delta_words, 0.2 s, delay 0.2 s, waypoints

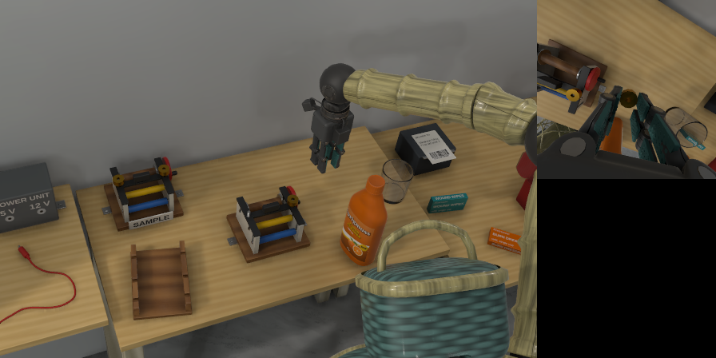R 233 1192 1188, 1 100 0, 86 -1 51, 26. Camera 1356, 6 73 68, 100 -8 0

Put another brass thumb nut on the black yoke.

R left 43 near 32 ccw 4 tipleft 1 close 5
